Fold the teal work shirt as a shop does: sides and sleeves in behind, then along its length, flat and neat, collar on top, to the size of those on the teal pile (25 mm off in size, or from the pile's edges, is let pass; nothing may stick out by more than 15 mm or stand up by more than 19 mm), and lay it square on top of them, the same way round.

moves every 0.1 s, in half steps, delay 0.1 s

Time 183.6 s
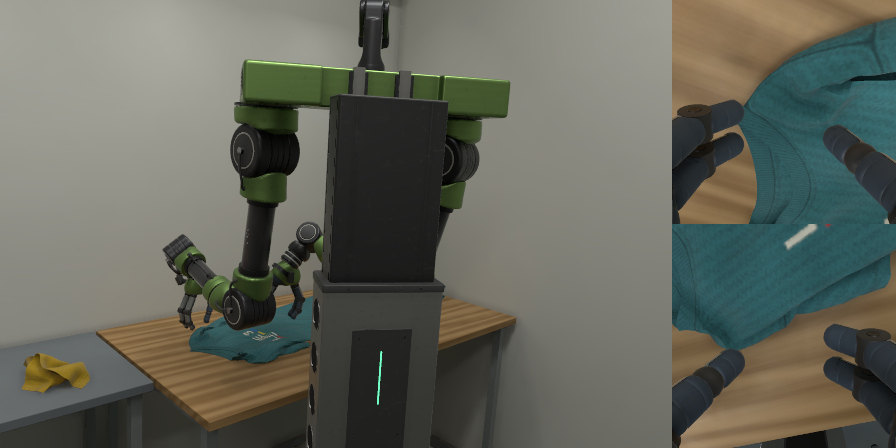C509 R471627640496600498590505543050t500466645i512533646m488533647e555601599 L405639648500600500552500585050t500534645i512467647m488467647e454603572

R579486593502544496500 L504466515500484500500
R580486594502544496500 L504472515500484500500
R581488596502544496500 L503476517500482500500
R581488596502544496500 L505480518500480500500
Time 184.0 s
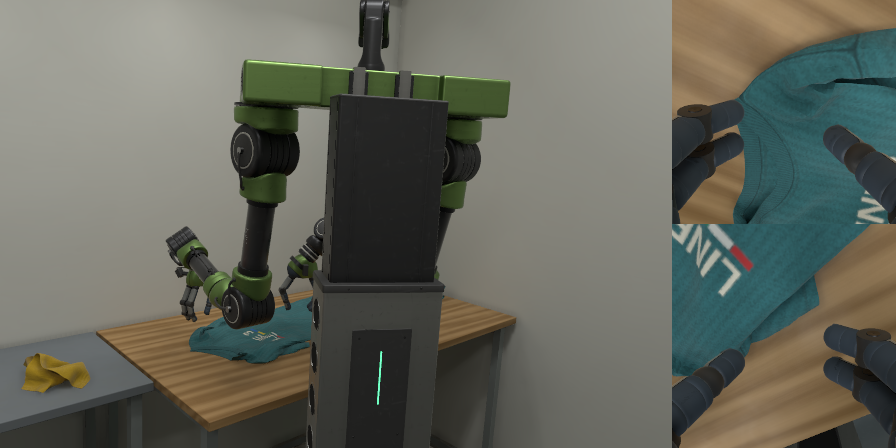C509 R483625654497600499598503521050t500466645i512533646m488533647e558602601 L405634651500600500544500590050t500534645i512467647m488467647e453603574

R581490596502544496500 L506482520500480500500
R581490596502544496500 L507484523500478500500
R582492599502544496500 L507484523500478500500
R581494598502544496500 L506486525502478501500
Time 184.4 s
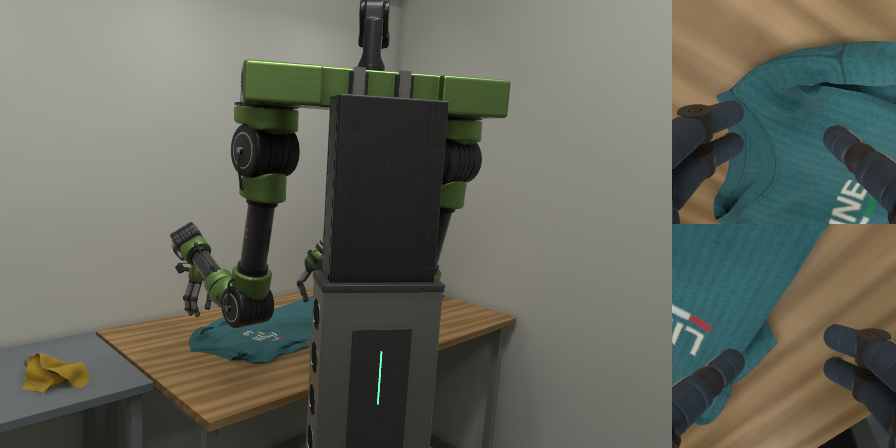C509 R496623669499600499600501498050t500466645i512533646m488533647e559601604 L406632654500600500534500594050t500534645i512467647m488467647e453602575

R579496597501544498500 L507486527502480501500
R579498597501544498500 L506486531502480501500
R580498596501546498500 L507486532500478500500
R577498597503546499500 L508488535500478500500
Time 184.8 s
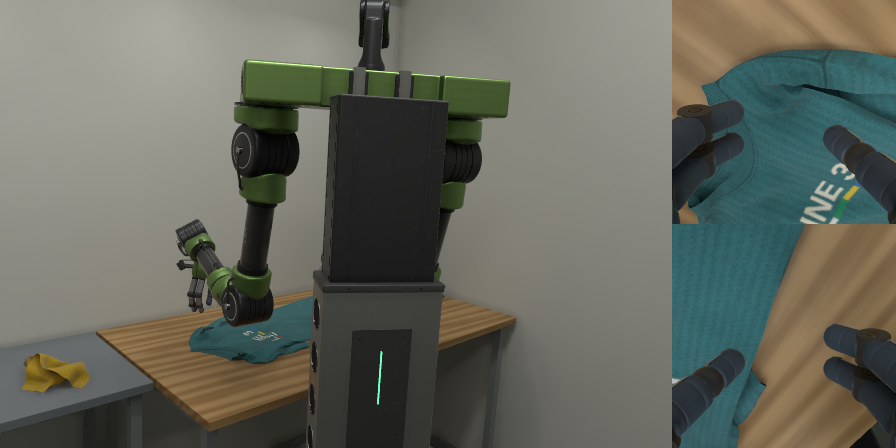C509 R508623684499600499597500474050t500466645i512533646m488533647e560600609 L407630659500600500523500597050t500534645i512467647m488467647e452602577

R577500597503548499500 L508488535500478500500
R575500596503548499500 L509488537500478500500
R577502597501550498500 L509490539500480500500
R575504596501548498500 L508492541500480500500
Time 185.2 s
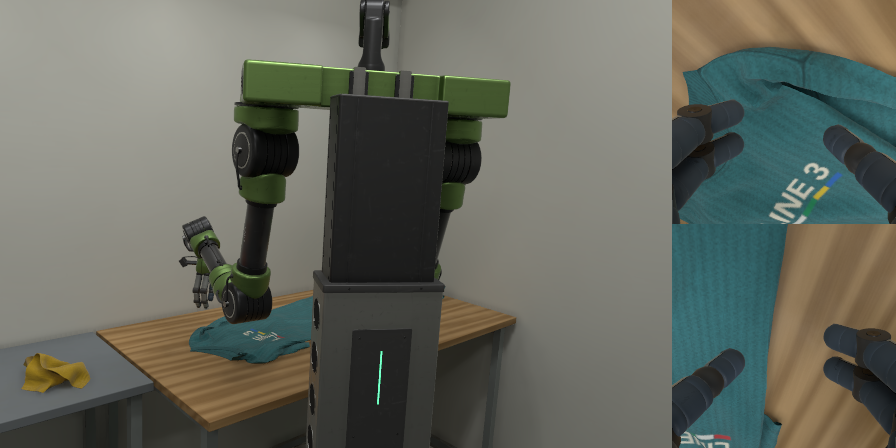C509 R519623699500600500587500451050t500466645i512533646m488533647e561599615 L408628664500600500512500599050t500534645i512467647m488467647e451601580

R573504595500548500500 L510492542502480501500
R570504591502546501500 L510492542502480501500
R567504585502544501500 L510492540502480501500
R561504578503540499500 L509494537500482500500
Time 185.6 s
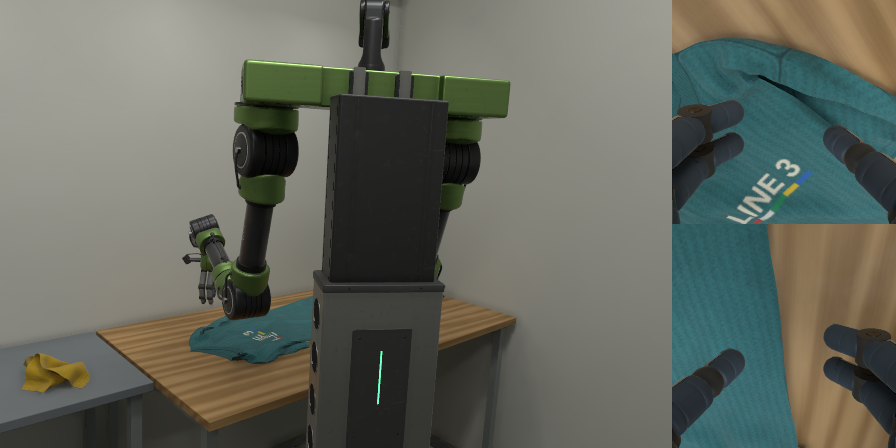C509 R531624714500600499572500430050t500466645i512533646m488533647e562596623 L409627671500600500501500600050t500534645i512467647m488467647e450601584

R556504574503536499500 L508494536500484500500
R551506567501532498500 L507496534500486500500
R545504560501530498500 L507496532500486500500
R540506551501526498500 L505496527502488501500
